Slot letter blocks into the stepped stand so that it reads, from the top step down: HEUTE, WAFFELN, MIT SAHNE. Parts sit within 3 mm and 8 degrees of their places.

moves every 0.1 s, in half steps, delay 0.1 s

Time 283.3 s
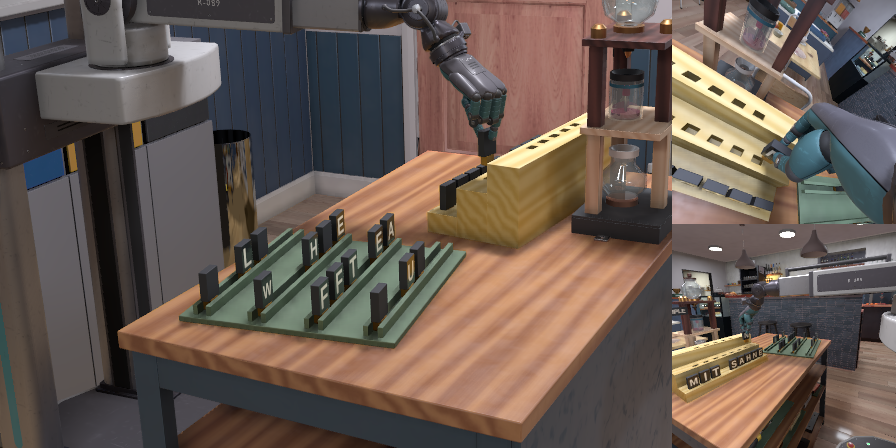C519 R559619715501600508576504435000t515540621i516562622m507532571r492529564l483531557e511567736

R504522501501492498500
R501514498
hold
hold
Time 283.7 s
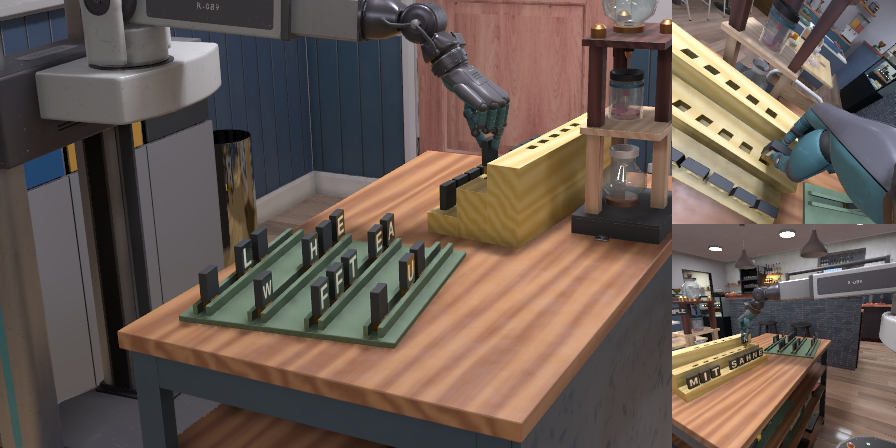C519 R559623716502600508580503440000t515540621i516562622m507532571r492529564l483531557e511570736

hold
R498502499
hold
R500504500
R500508500
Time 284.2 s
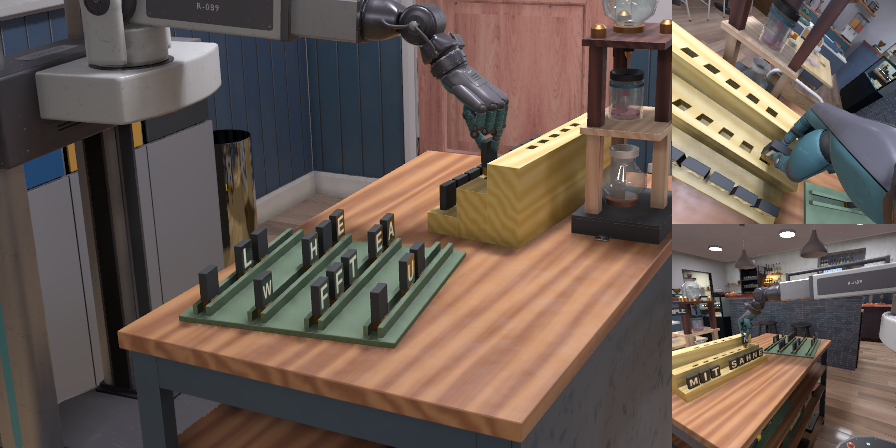C519 R559624716502600508580503440000t515540621i516562622m507532571r492529564l483531557e511571736

R500512500
R498512499
R500512497
R501512498
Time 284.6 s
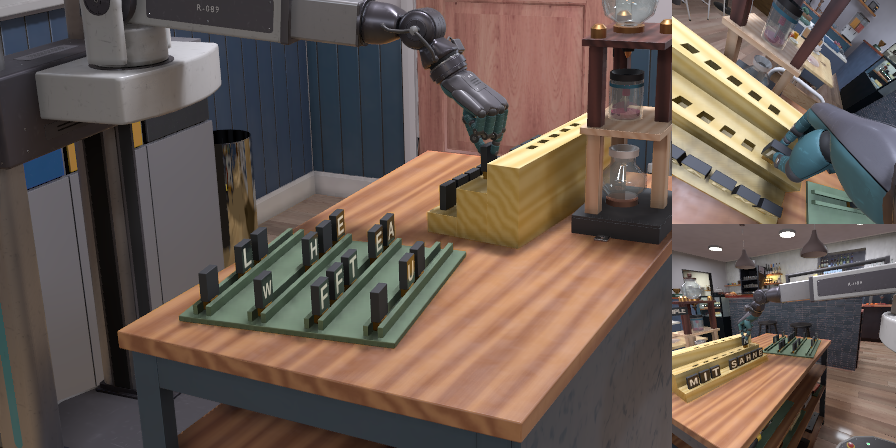C519 R559626716502600508580503440000t515540621i516562622m507532571r492529564l483531557e510573736

R501512498
R501512498
R501512498
R501512498
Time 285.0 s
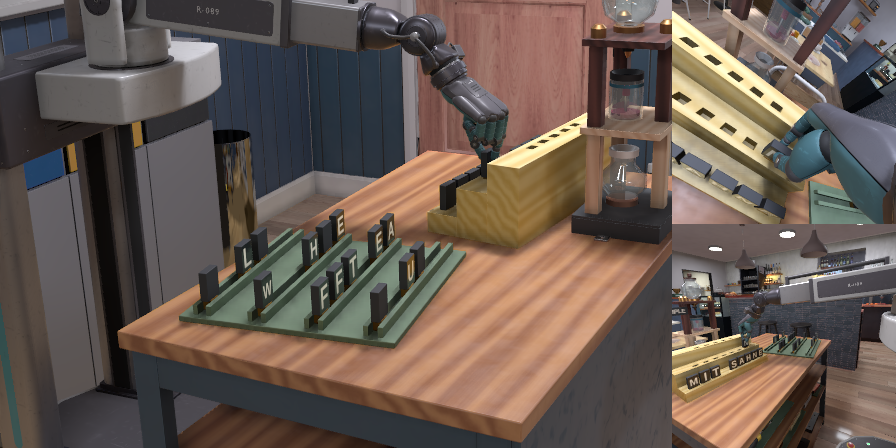C519 R559629716502600508580503440000t515540621i516562622m507532571r492529564l483531557e511575736

R498510499
R501500498
hold
hold
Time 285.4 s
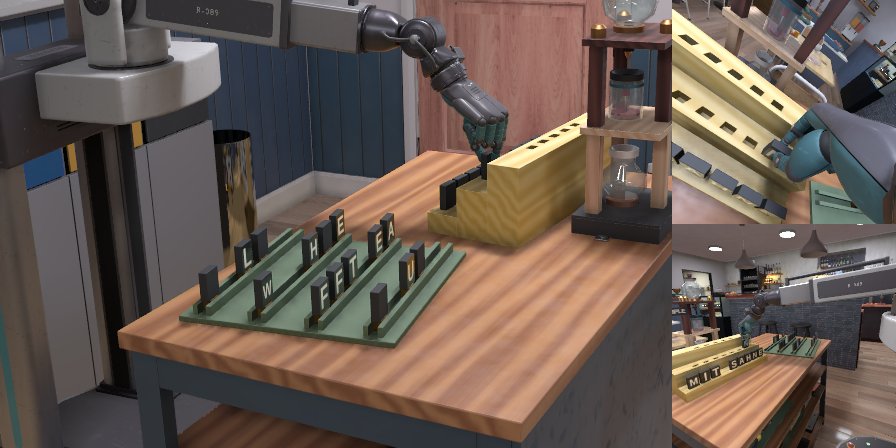C519 R559629716502600508580503440000t515540621i516563622m507532571r492529564l483531557e511575736

R498500499
Rt503514494m500500499r499500498
hold
Rt503513495
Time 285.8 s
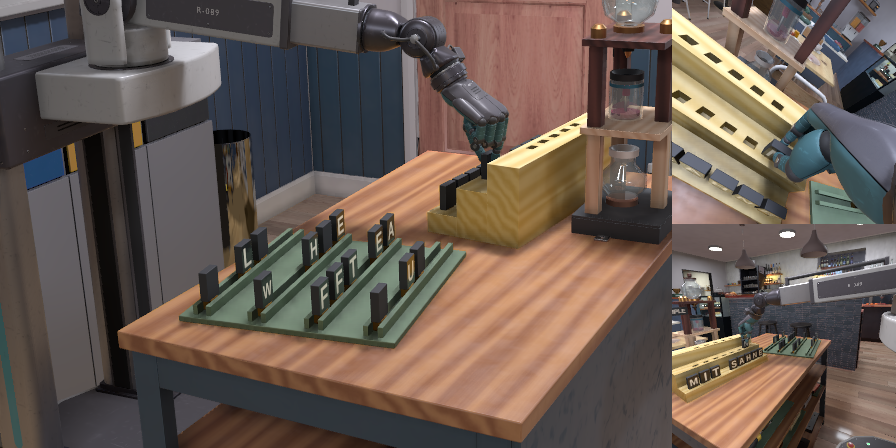C519 R559629716502600508580503440000t516540621i516563622m507532570r492529564l483531557e511575736

Rt501506498i501493499r500500499
Rt499500500i500501500m500500501r501500500
hold
Rt500499500
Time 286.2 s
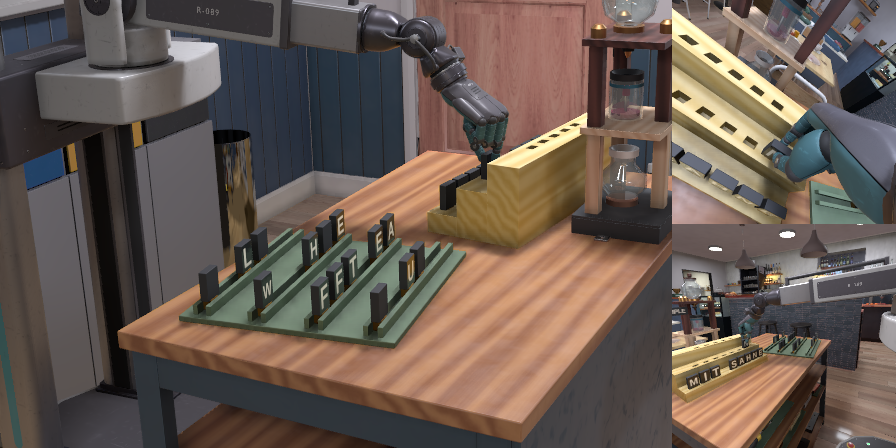C519 R559629716502600508580503440000t515539622i516564623m507532571r493529564l483531557e511575736

Ri500501500
Rt500498500i500501500r499500500
Rt500497500i500503500
hold
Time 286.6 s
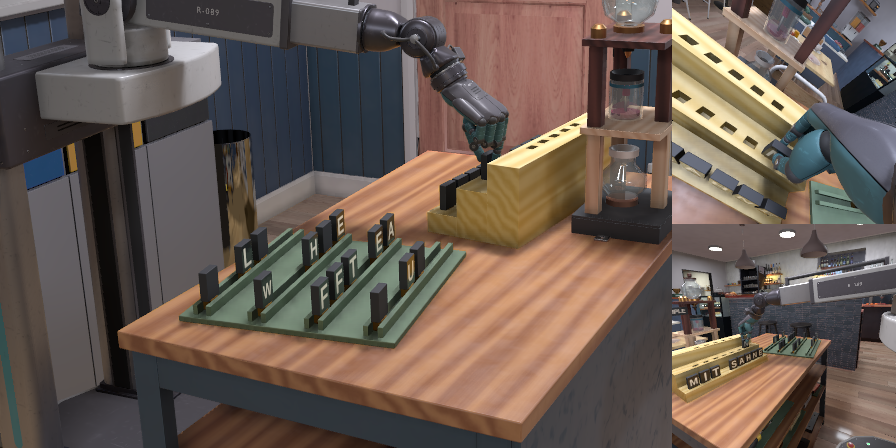C519 R559629716502600508580503440000t515537622i516566623m507532571r492529565l483531557e511575736

Rt500495500i500503500m500500504r500500503l500500502
Rt500493500m500500507l500500509
Rm499502510r499501509l500500506
Rt500496500l500501509
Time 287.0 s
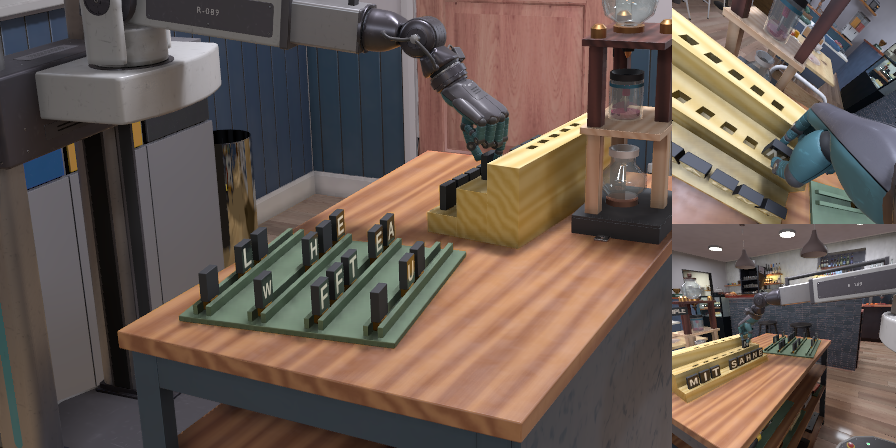C519 R559629716502600508580503440005t515530622i516568623m507533578r492529570l482531563e511575736

R501496498i499500500l500501506
R501486498t500497500i499500500m500501503r500501503l500501506
R496468495500504500500t500494500i499503500m500501503r500501503l500501502
R490446490500510500500m500501503r500501502l500501502
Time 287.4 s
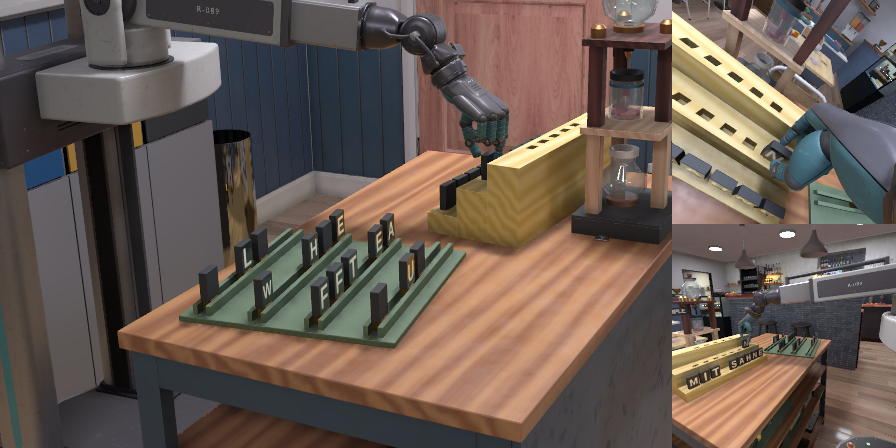C519 R559626716502600508579503439010t515526622i515569623m506534584r492531577l482532569e510572736

R471444482500524500500i500503500m500501503l500501502
R449458472500540500500m500501502
R424478459500560503500
R403490447499578504500
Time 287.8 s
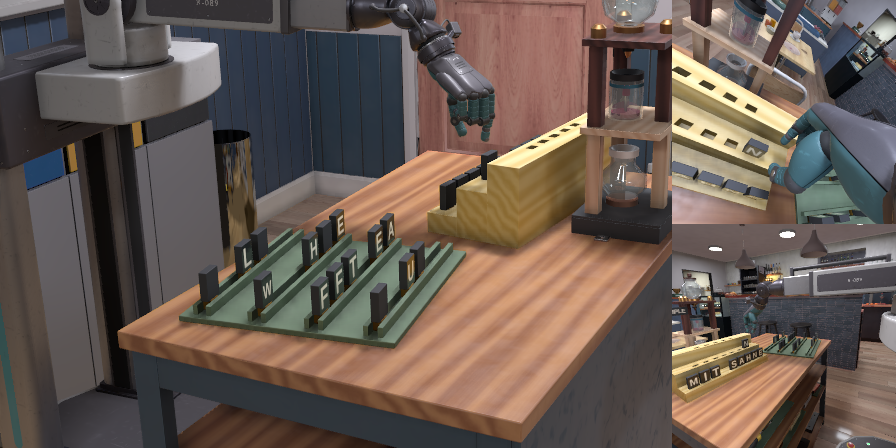C519 R548617711504600508559504419016t515523622i515572623m506536586r491531578l482532570e504565737

R390498438499590504500
R382502435499596504500
R382502435499596504500
R380502434501596506500
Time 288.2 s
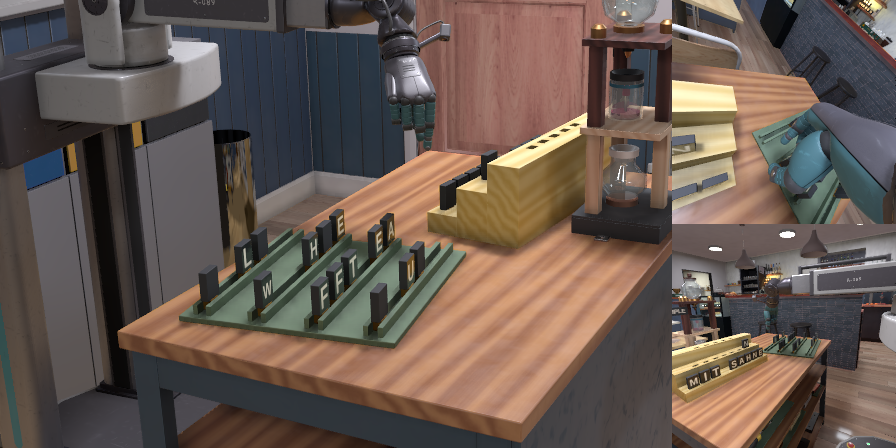C519 R524616697506600504495505400016t515523622i515572623m506536587r491531578l482532570e496564734

R380502434502598504500
R379502432502598504500
R382502435501596506500
R382502435503596507500
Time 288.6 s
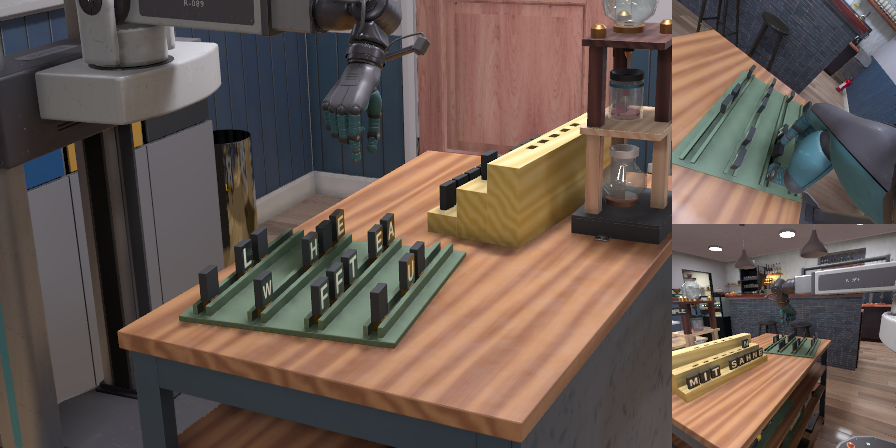C519 R499616683507600501432506427016t515523622i515572623m506536587r491531578l482532570e491564720

R382502432504598505500
R380502431505598503500i500502500
R382506435503596502500t500503500i500498500
R389510439503590502500t500504500i500497500
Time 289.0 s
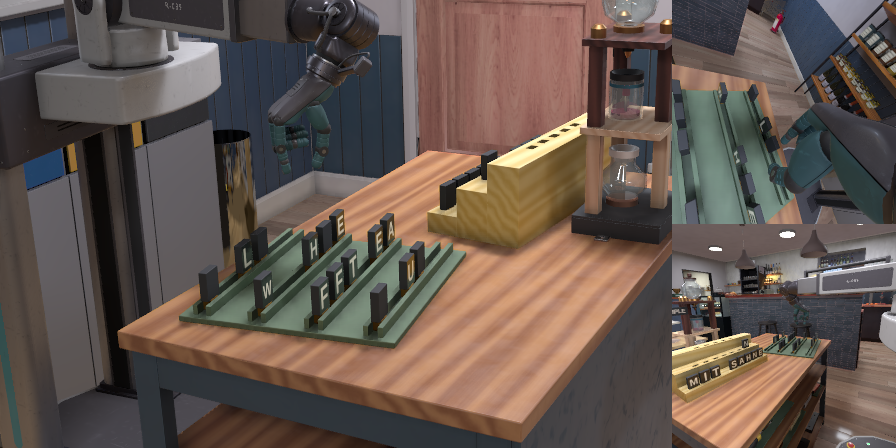C519 R474617669506600499401506489016t515523622i515572623m506536587r491531578l482532570e481564695

R406528446503578502500t500504500
R425552457503562502500i500497500
R450572470502542501500t501503500i501497500r500500499
R474578484500522500500t500500501i500501500r499500500
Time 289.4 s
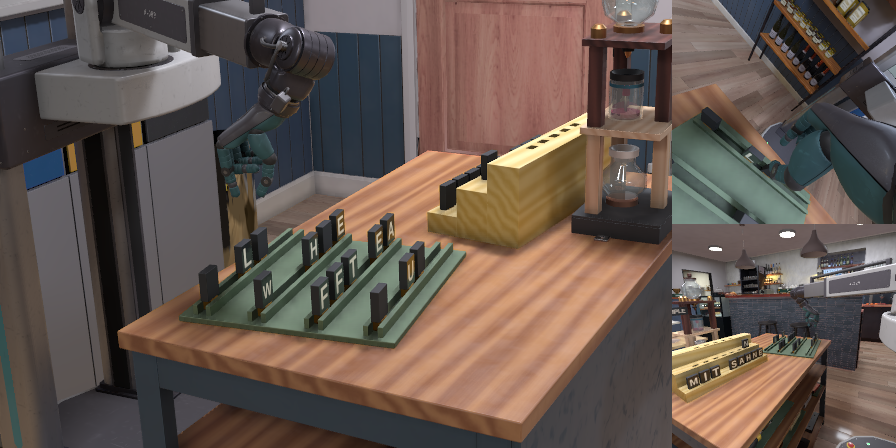C519 R457627660505600498407506535009t515528622i515568623m506536587r491531578l482532570e469572676

R492562494500508500500t500501500i500499500r499500500
R498538499t500506498i500493499m500500498r500499498l501500499
R501518498t500499500i499500500m500501500r501500500l501500501
Rt500498500i500501500m500500501
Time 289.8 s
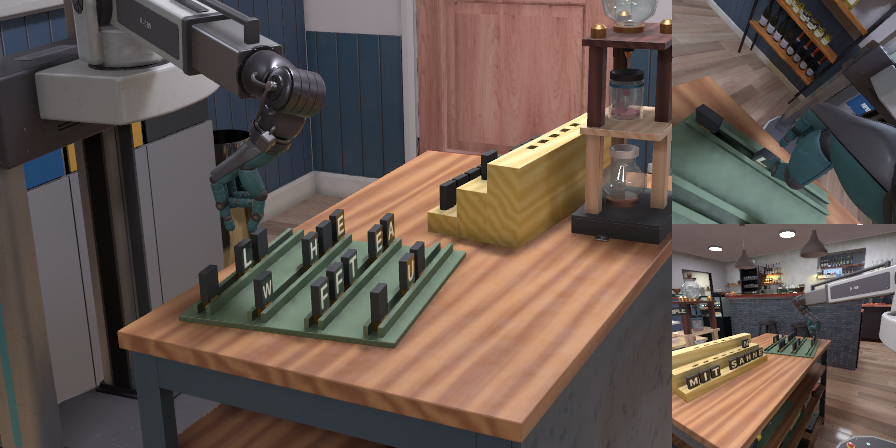C519 R456636660505600498408506539004t515531621i515564622m506536586r491531578l482532570e467580674

Rt500497501
R500500500i500501500
hold
R503504500
R506512499i500502500
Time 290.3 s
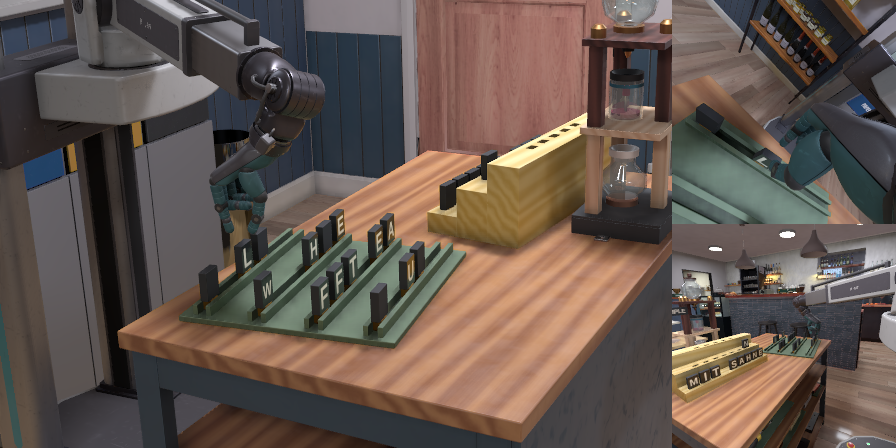C519 R456636660505600498408506539009t515528622i515567623m506536587r492531579l482532571e467580674

R506522499t500504500i500499500
R504534501t500505500i500498500
R503534500t500505500
R501524498t500504500i500497500
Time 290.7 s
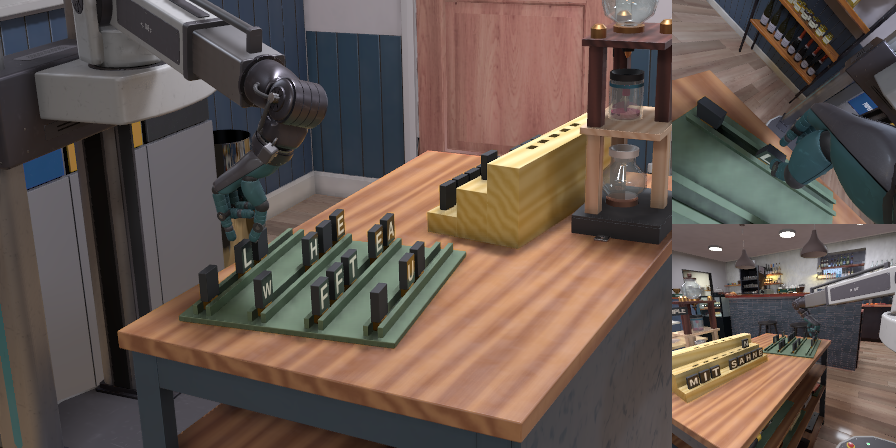C519 R457642660505600498408506539005t515531622i515566623m506536587r492531579l482532571e468585674

R500514500t500504500i501496499
Rt500504500i501495499
Rt500504500i500499500
Rt500504500i500502501
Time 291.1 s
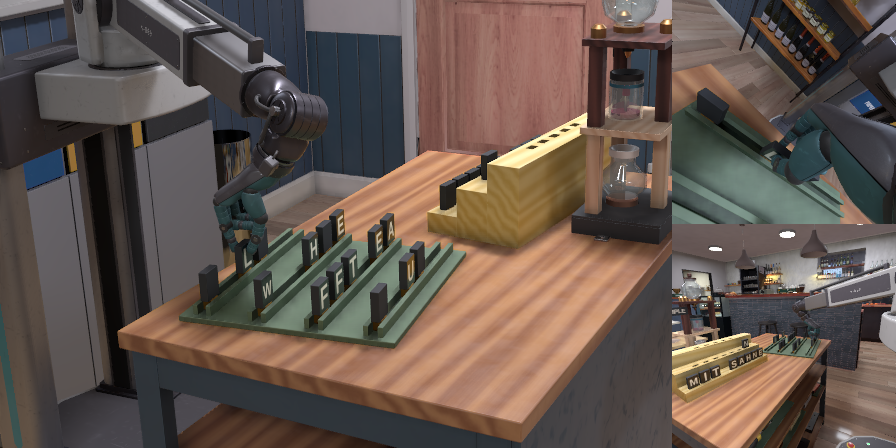C519 R456644660505600498408506539000t515536622i516562622m506536587r492531579l482532571e468587674

Rt500503498i500503500m500500499r499500499
Rt501507496i501496499m500499497r500499496l501500497
Rt501512494i501489497m500498496l501499496
Rm500498496r500499496l502499496
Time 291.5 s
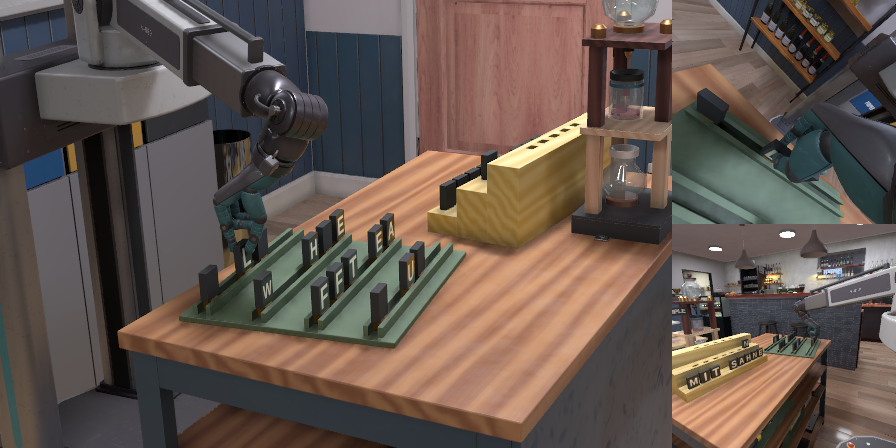C519 R456644660505600498408506539000t516539620i516564622m506536586r492531577l482532569e468587674

Ri501489497m500498496r500499496l502499496
Rm500498496r500499496l501499496
Rm500498496r500499496l501499496
Rm500499496r500499496l501499496
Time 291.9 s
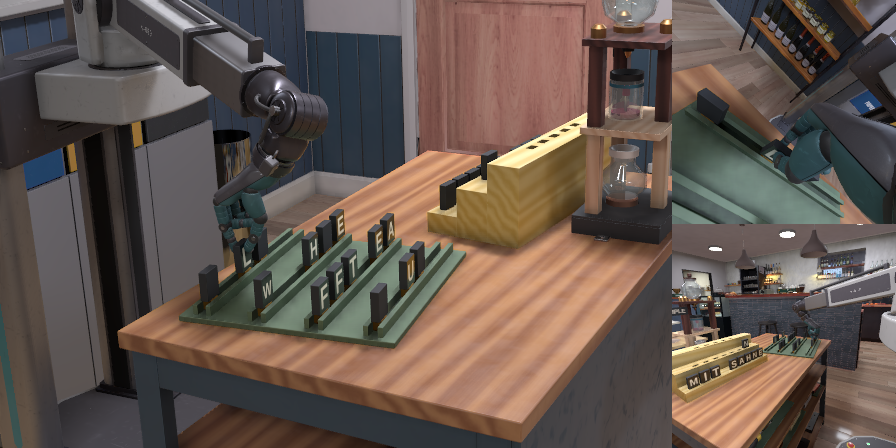C519 R456644660505600498408506539000t515540620i516563622m506534582r492530573l483530563e468587674

Rm501499496r500499496l501500497
R503498500m501499496r500499496
R503492500m500499496r500499496l500501498
R503474500m500499496r500499496
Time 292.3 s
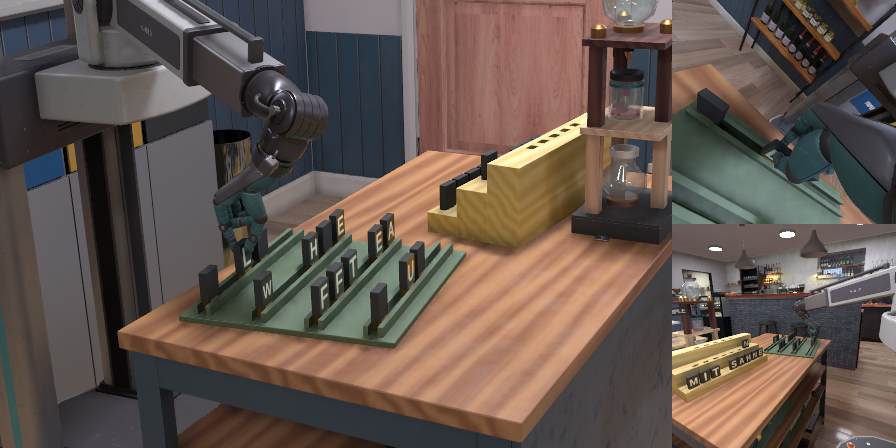C519 R457644660505600498408506539000t515540620i516563622m507533578r492529569l484530560e468586674

R503452500500498500500m500499496r500500496l500501498
R511424505500492500500m500499496
R522400513500484500500
R545386526500466503500m500500497r500501497
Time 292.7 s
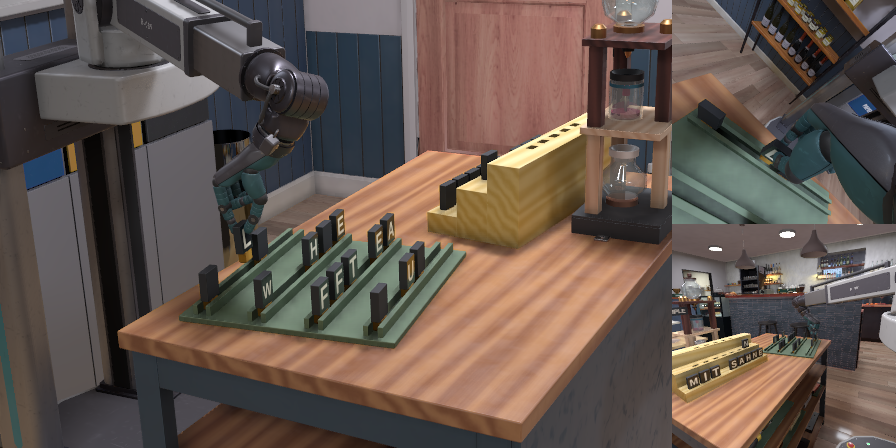C519 R458631660506600498406506535000t515540620i516563622m507532573r492528565l483531557e470573677

R572386540500446503500
R596404555499430502500
R611426565499418502500
R618454568500412503500
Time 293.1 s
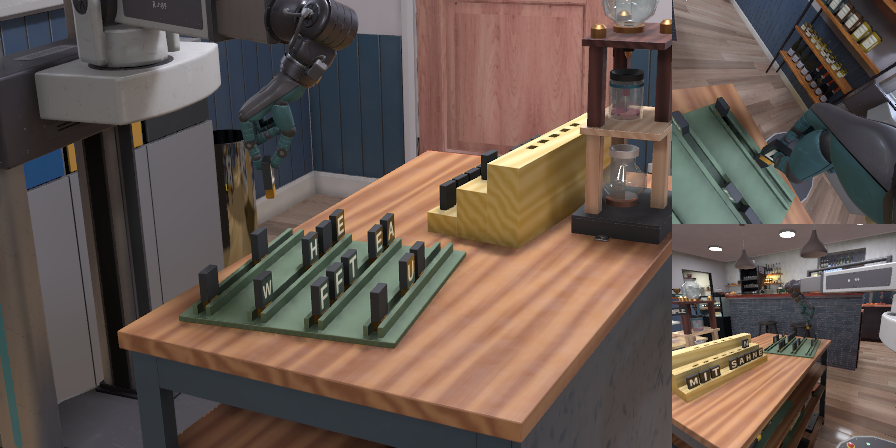C519 R474609670505600500400505494000t515540620i516563622m507532571r492529564l483531556e484556697

R623478569500408503500
R624492570500406500500
R622500570500408500500
R622502570500408500500
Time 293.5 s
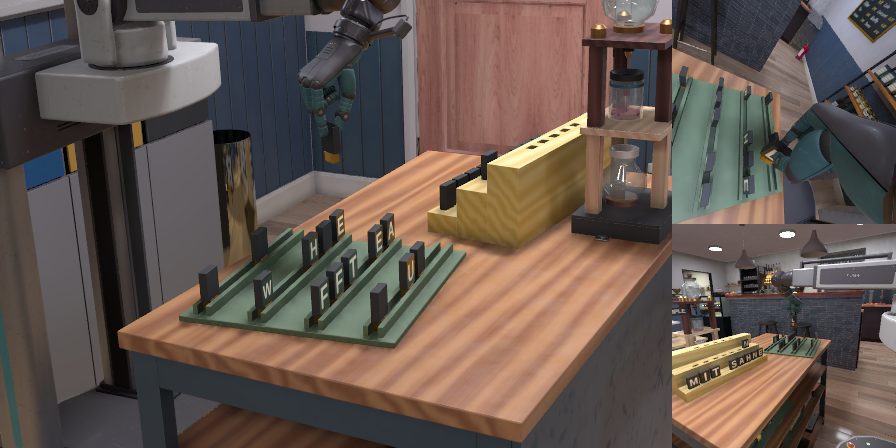C519 R499604685502600502425503433000t515540620i516563622m507532571r492529564l483531556e497554722

R623502571498408499500
R623500571498408499500
R623500571500406497500
R623502569500406497500
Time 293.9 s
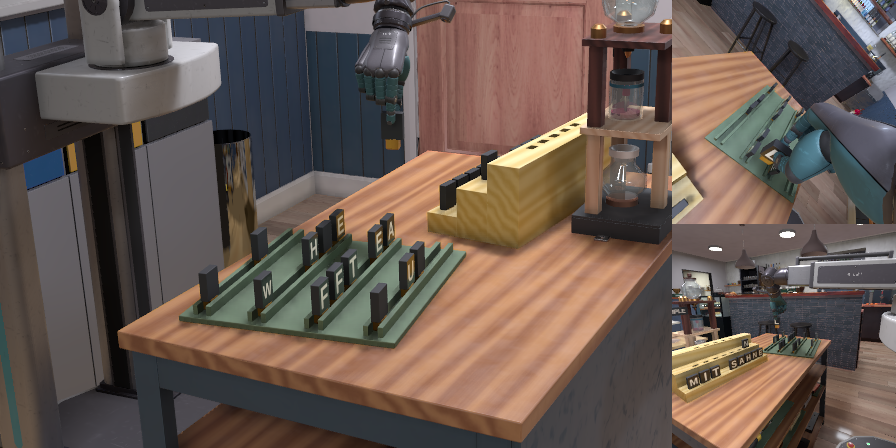C519 R525604700499600502483502401000t515540620i516563622m507532571r492529564l483531556e504554739

R621502568500408497500
R620502569500410497500
R615504566500414497500
R599522557500424497500
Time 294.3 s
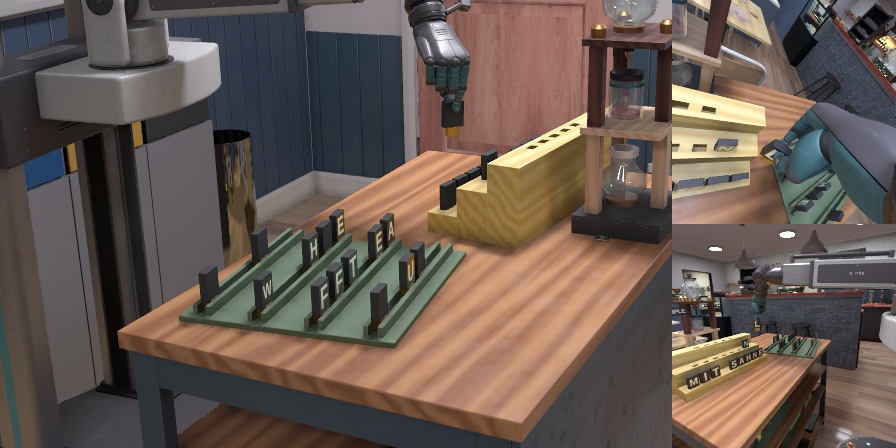C519 R550605715498600501547502412000t515540620i516563622m507532571r492529564l483531556e512555746

R581546544501438496500
R555568529501458496500
R532580517502476497500
R514568508501488498500
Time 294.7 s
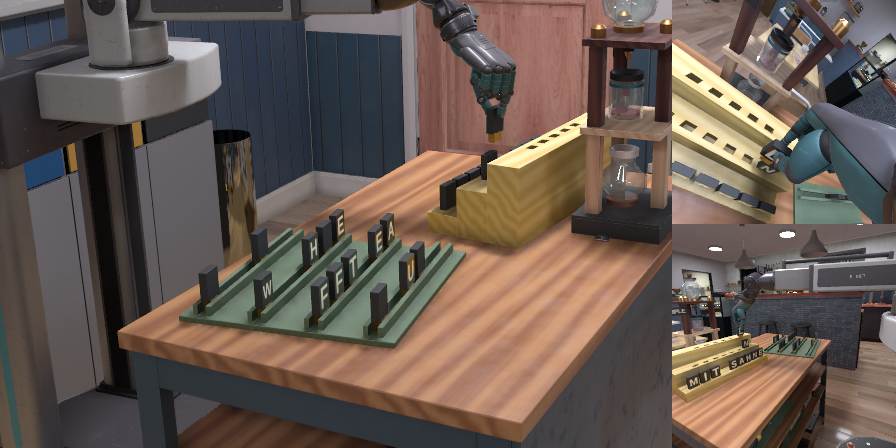C519 R564615724498600499577501437000t515540620i516563622m507532571r492529564l483531556e518565746

R504544501501496498500
R501520498
hold
hold
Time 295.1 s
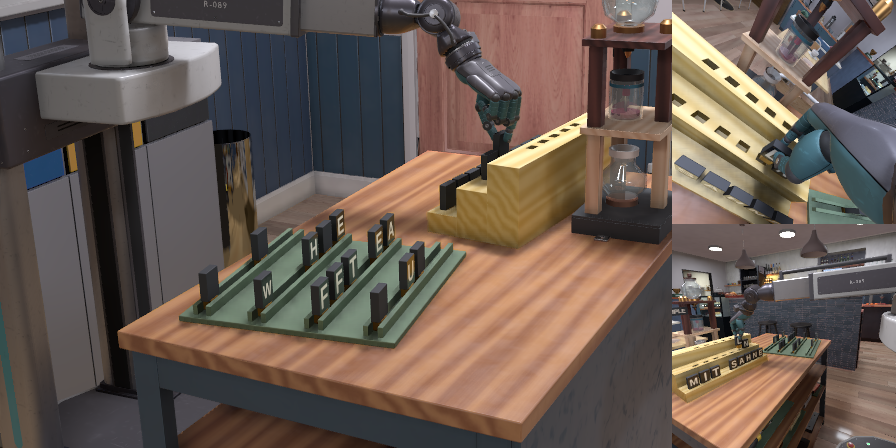C519 R566623725499600500579501439000t515540620i516563622m507532571r492529564l483531556e518570746

R500500497
R501502498
R500504500
R500508500
R501510498
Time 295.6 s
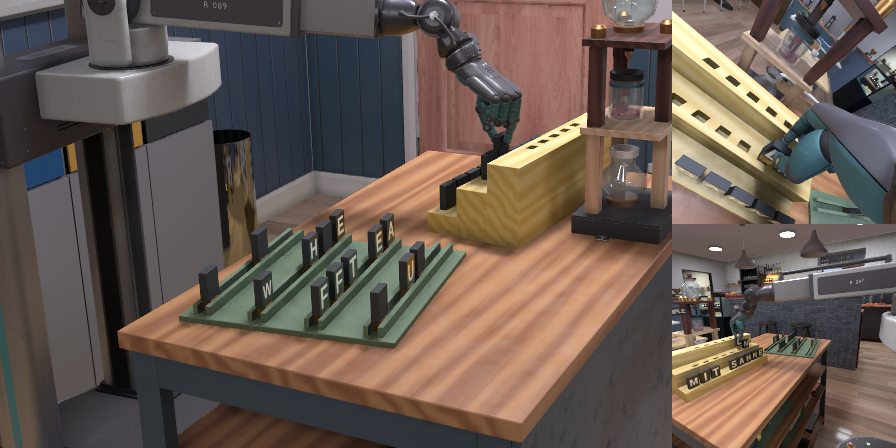C519 R566624725499600500579501439000t515540620i516563622m507532571r492529564l483531556e518571746

R501510498
R501512498
R501512498
R501512498
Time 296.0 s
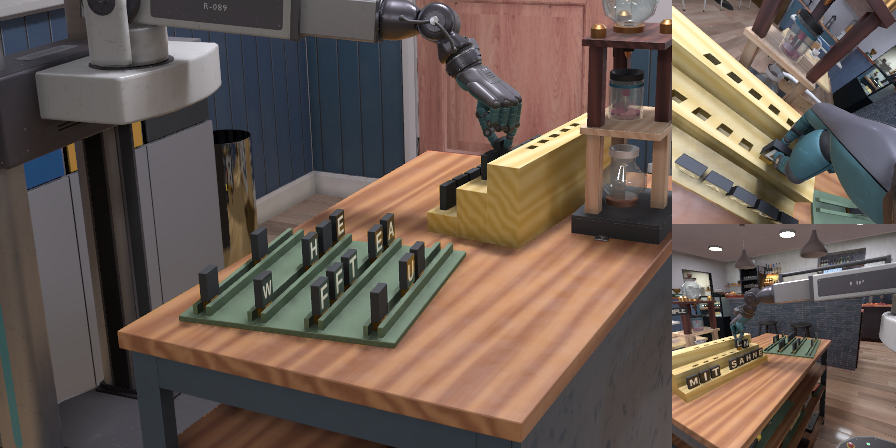C519 R566627725499600500579500439000t515540620i516563622m507532571r492529564l483531556e518573746

R498512499
R498512499
R500510497
R501510498
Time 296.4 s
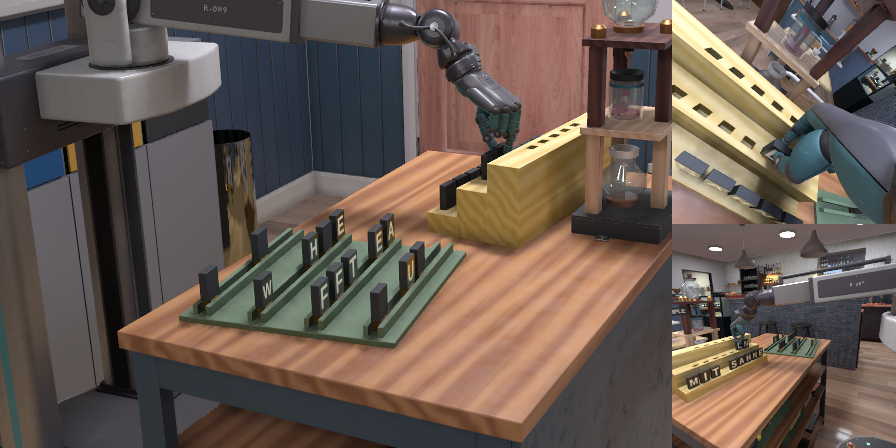C519 R566629725499600500579501439000t515540620i516563622m507532571r492529564l483531556e518575746

R501512498
hold
R501498498
hold
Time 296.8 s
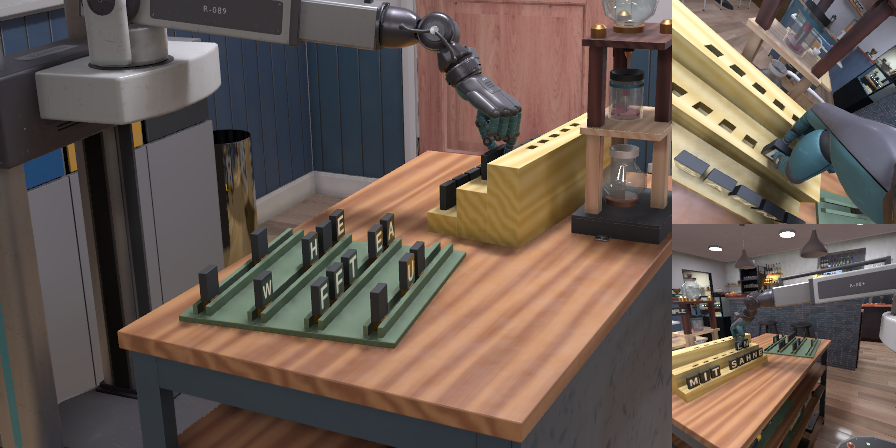C519 R566630725499600500579500439000t515540620i516563622m507532571r492529564l483531556e518576746

hold
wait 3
Rt501506498i501494499r500500499
Rt500501500i500499500r500500499
Rt500499500i500501500r499500500
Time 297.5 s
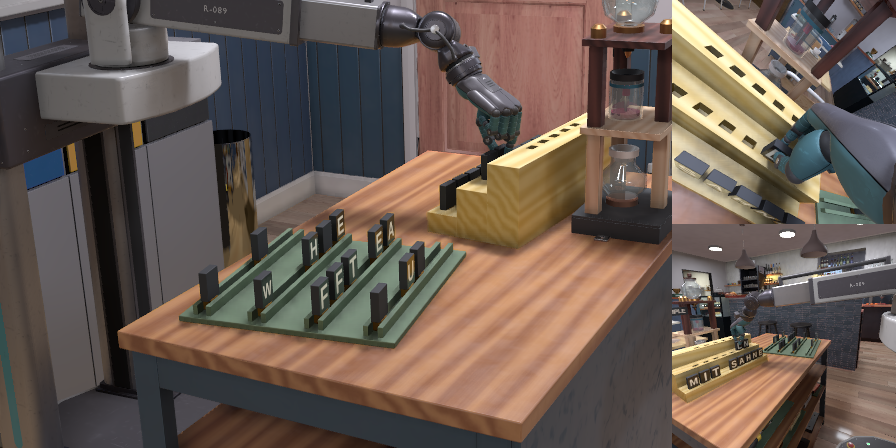C519 R566630725499600500579501439000t515540620i516564622m507532571r493529564l483531556e518576746

Rr499500500
Rt500499500r500500499
Rt500499500i500501500r500500499
hold
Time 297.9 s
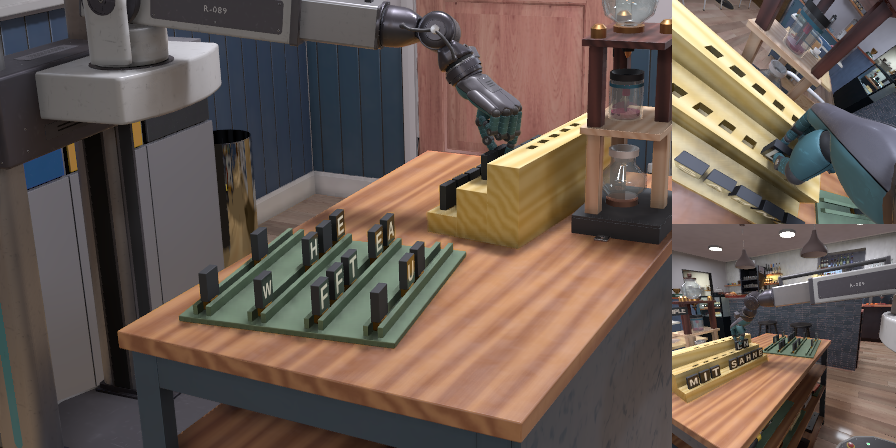C519 R566630725499600500579501439000t515538620i516565622m507532571r492529564l483531556e518576746

hold
R500498497t500498500i500501500m500500503r500500502l500500502
R501490496t500492501i499503501m500500506r500499505l500499505
R499476494500502500500t500490501i499506500m499502510r499501509l499500507
R495458494500508500500t500489501i499508500m500502507l500501510
R484454491502520501500t500492501i500505500m500501504r499502507l500501507
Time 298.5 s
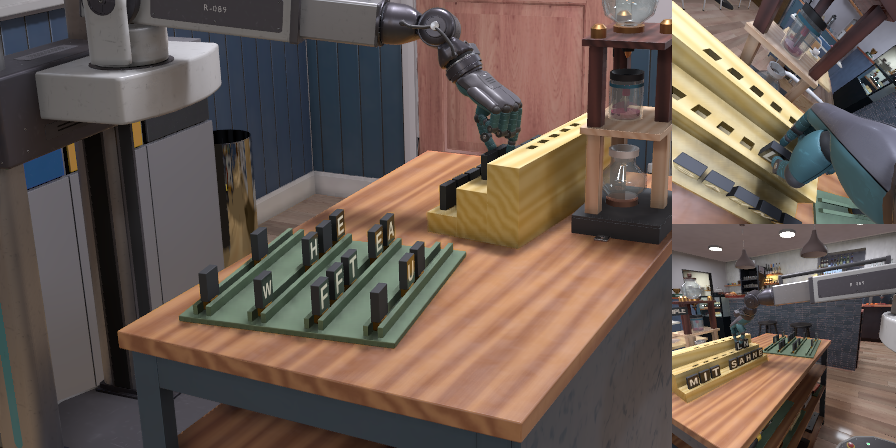C519 R566626724499600500579500438007t515530621i515570623m507533578r492529571l482531562e518571746

R467466484502536501500m500501503r500502504l500501506
R451482476502554501500i500499500m500501503r500501503
R436494470503572502500m500501503
R426500463503586502500m500501503l500501502
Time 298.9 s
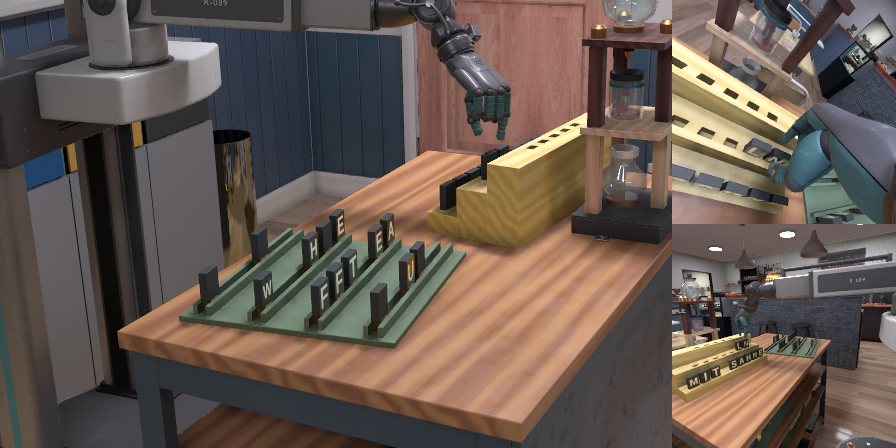C519 R557620721499600502556502417015t515524622i515573623m507534583r491531578l482532569e515567748

R421502459502592501500m499501503
R417500459503594502500m499501503
R415500458503596502500m500501502
R417500459503596502500m500501501
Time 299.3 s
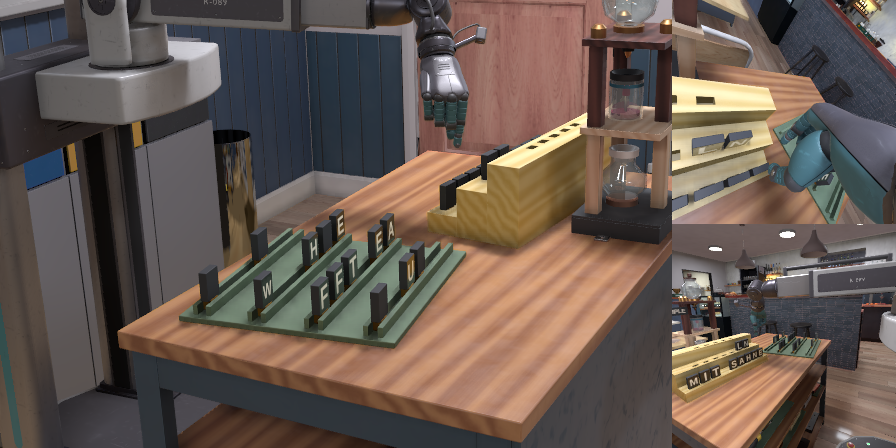C519 R540619713501600505492505400015t515523622i515572623m506535586r491531578l482532570e514566745

R417502459503596502500
R415502460504594501500
R415502460503596500500
R417500459503596500500
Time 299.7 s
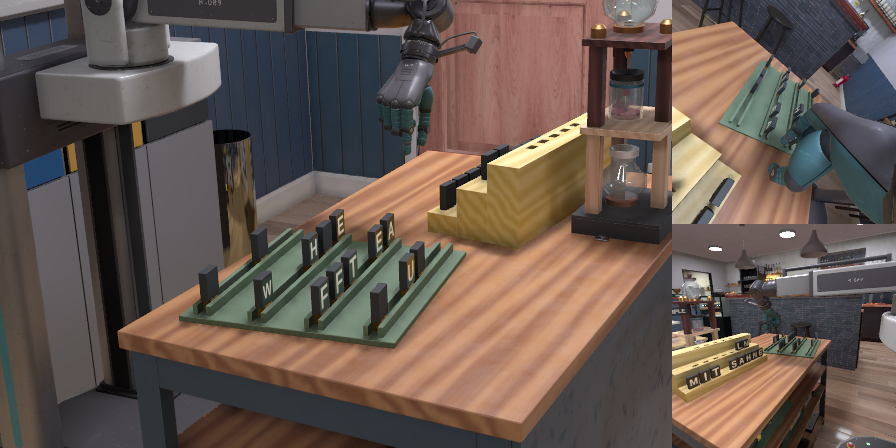C519 R523620705506600505430507429016t515523622i515572623m506536587r491531578l482532570e513566733

R417502459503594500500
R415502460503594500500t500503500i500495500
R419504463501590496500t501504499i501492499
R428512467499580492500t500501500i500496500
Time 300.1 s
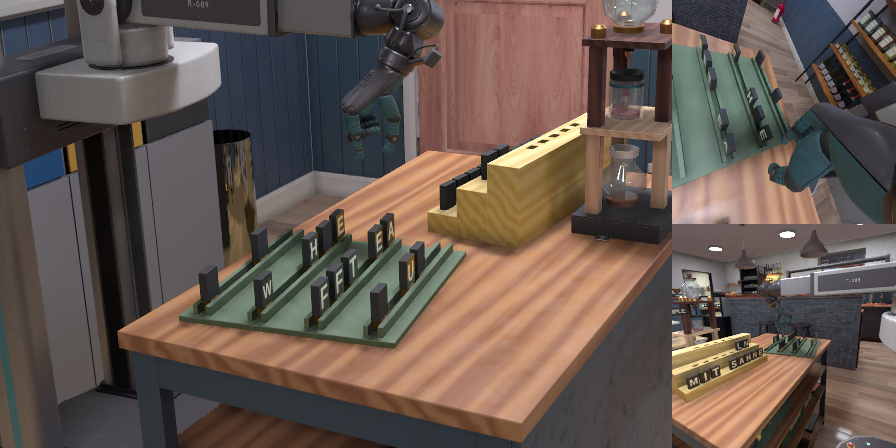C519 R505620697510600500401510490013t515525622i515570623m506536587r491531578l482532570e504565714

R441532473501566496500t500501500i500498500
R458552480503550502500t501506499i501495499m500500499r500500498l500500499
R478566487504530505500t500501500i500501500m500501500r500500499l500500501
R491564491502514504500m500500501
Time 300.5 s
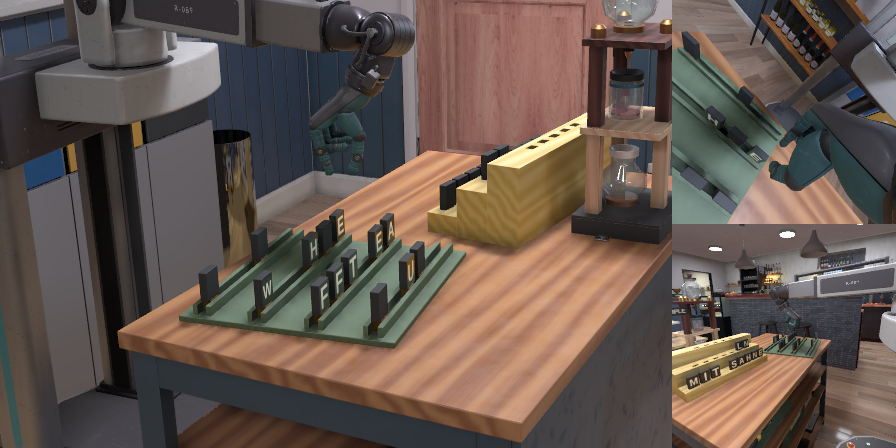C519 R494628691511599495407512534006t515529621i516564622m506536586r491531578l482532570e496573703

R498546496t499498501m500500501
R500522497502500501500
R500508500
hold
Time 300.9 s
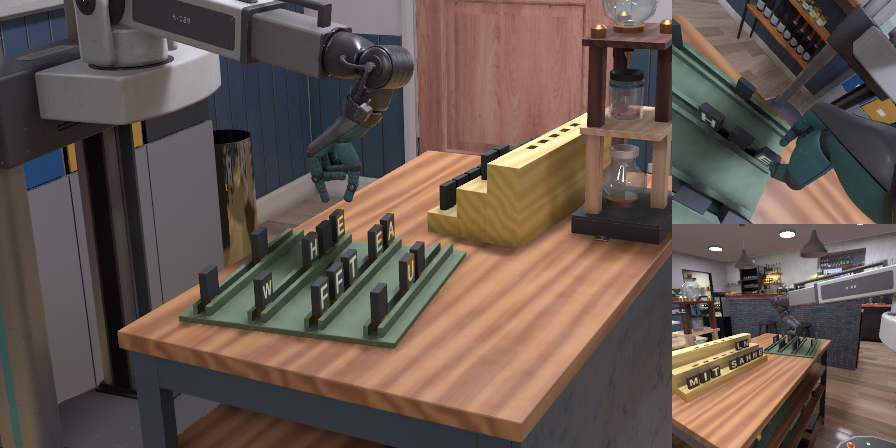C519 R493636691509600496408510537010t515527622i515567623m506537587r491531578l482532570e497579702

hold
hold
R502506497
R502516497t500504500
R501528498t500507500i500497500
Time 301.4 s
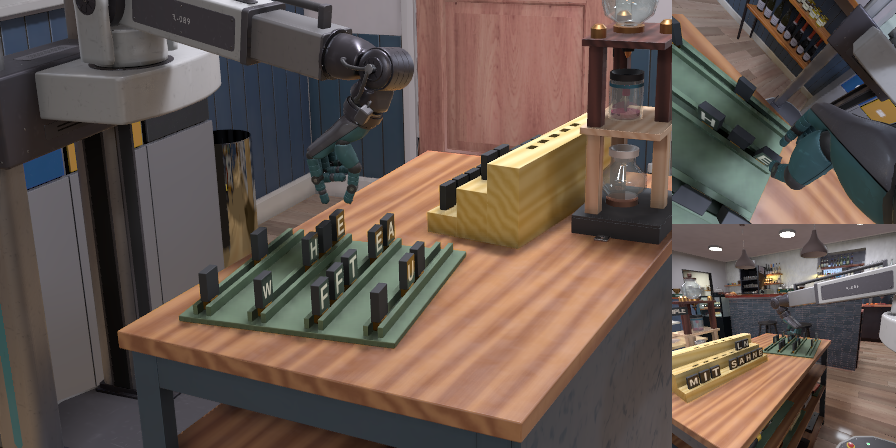C519 R493637691509600496408510537010t515527622i515567623m506537587r491531578l482532570e497581702

R503536500
R503532500t500506500i500497500
R501520498t500505500i500496500
R501510498t500504499i501495499
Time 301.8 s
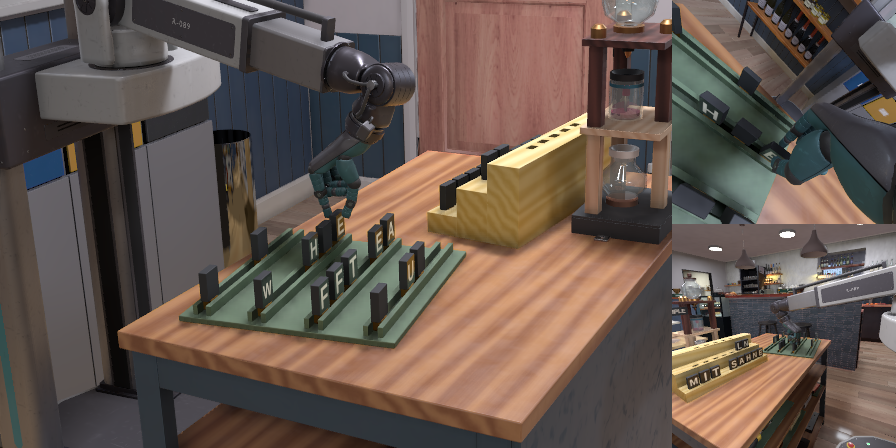C519 R493644691509600496408510537001t515535622i515564623m506536587r491531578l482532571e497586702

R501504498t500505499i501495499
Rt500501499i500499500
Rt501507497i501494499m500499498r500500498l501500499
Rt502512495i502488497m500498496r500499496l502499496
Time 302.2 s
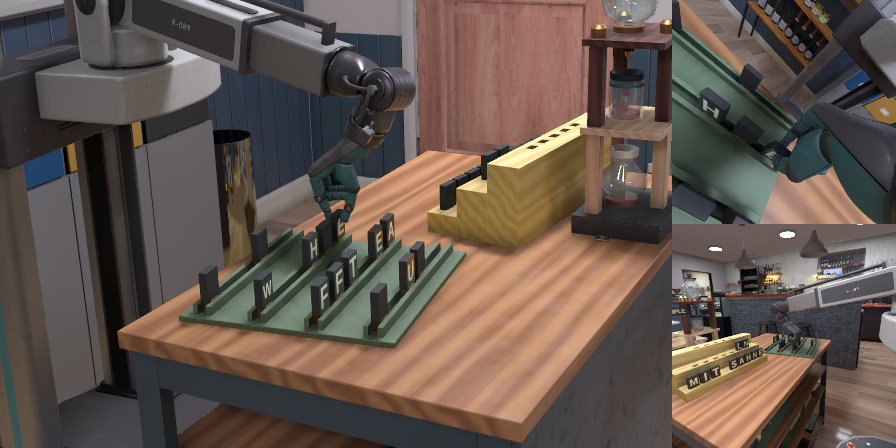C519 R493644691509600496408510537000t515537622i516563622m506536587r491531578l482532570e497586702

Rt502514494i503485496m500498496
Ri502485496m500498496r500499496l502499496
Rt501514495m500498496r500499496l502499496
Rm501498496r500499496l501499496
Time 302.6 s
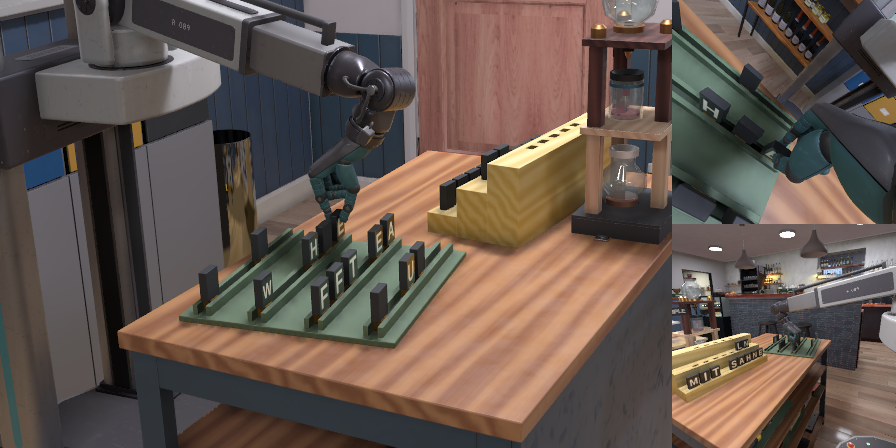C519 R493644691509600496408510537000t516538621i516561622m506534583r492530574l483531566e497586702

Rm501499496r500499496l501499496
Rm500499496r500499496l501500497
Rm500499496r500499496l501500497
Rm500499496r500499496
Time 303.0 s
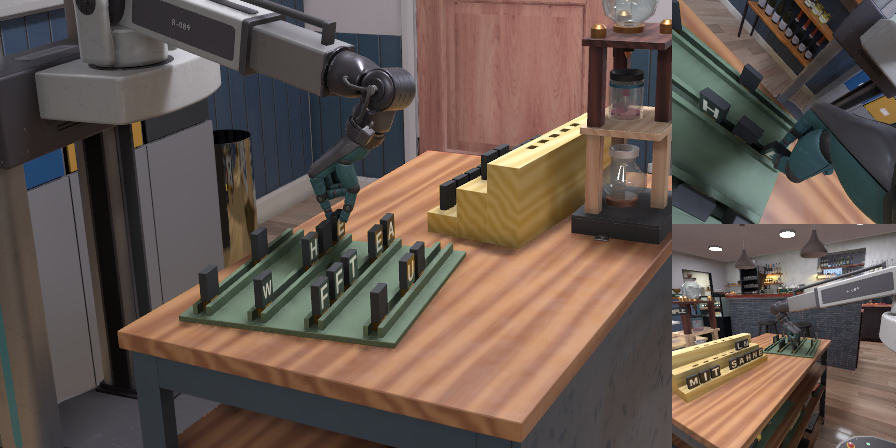C519 R493644691509600496408510537000t515538622i516561622m507533578r492529570l484530561e497586702

R500494500m500499496r500499496l500501498
R500484500m500499496r500500496
R501462498
R504436501500496500500m500500497r500500497l500501499
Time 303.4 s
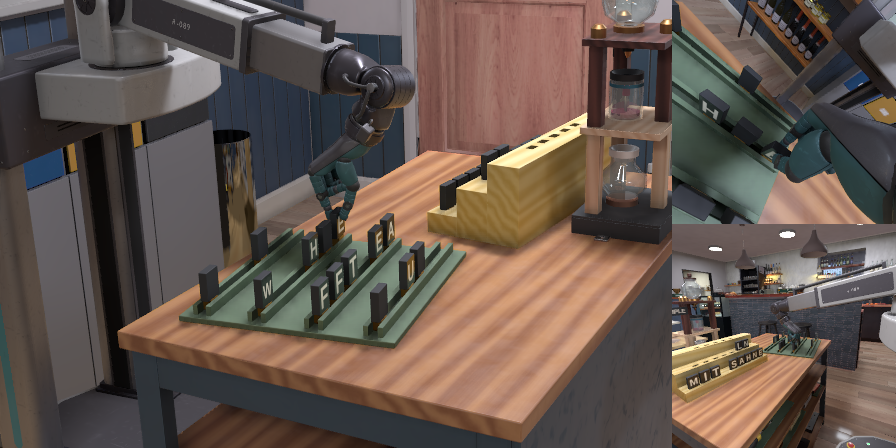C519 R493642691509600496408510537000t515538622i516561622m507532574r492528566l483531557e497583702

R514406508498484496500
R529390515495468494500
R549392527495446497500m500501498r500501498
R568404535496426499500
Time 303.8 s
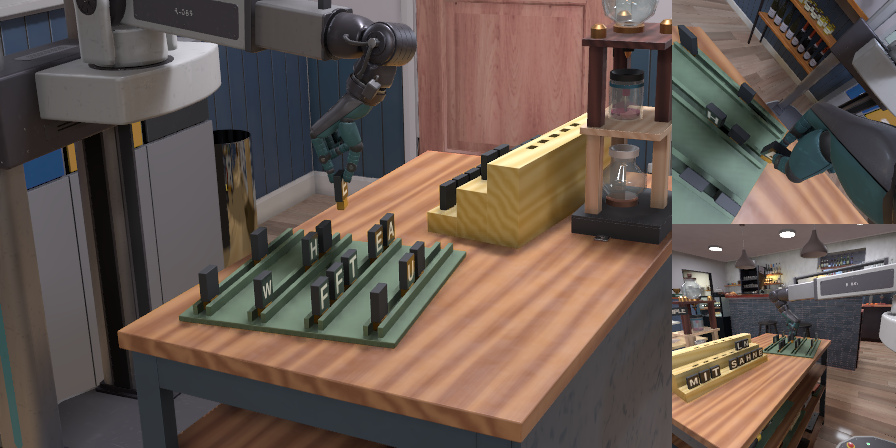C519 R498622693513599496403514521000t515538622i516561622m507532572r492528564l483531556e500564710

R585430542500412507500
R594458546502408511500
R601480548500404510500
R599494547498400506500
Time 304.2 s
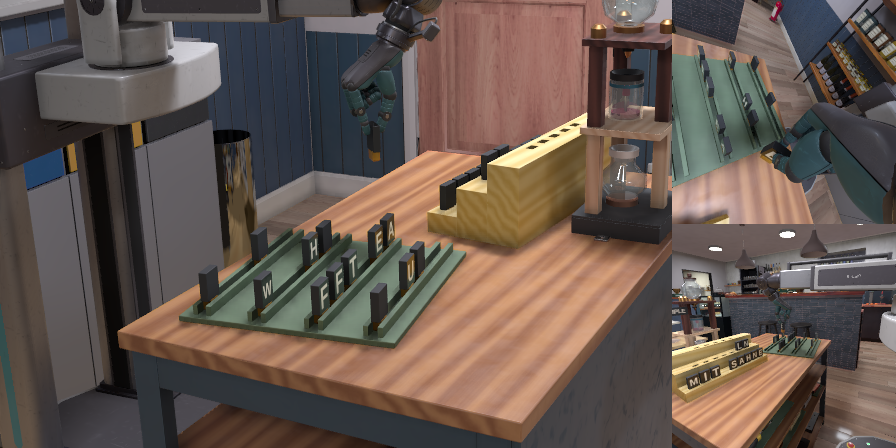C519 R516608703508600503409509459000t515538622i516561622m507533570r492529564l483531556e514556730

R596500548499400502500
R595502549497400500500
R597502550497400500500
R597502550498400499500
